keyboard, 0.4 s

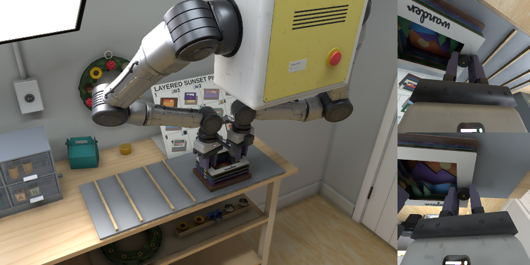R 157 722 1072, 0 100 0, 74 0 68, 24. L 39 722 1008, 0 100 0, -74 0 -68, 25. Base. Camera 814, 1 51 86, 100 -1 0

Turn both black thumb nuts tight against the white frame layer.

R> e38 x8 L> a1 e39 x8
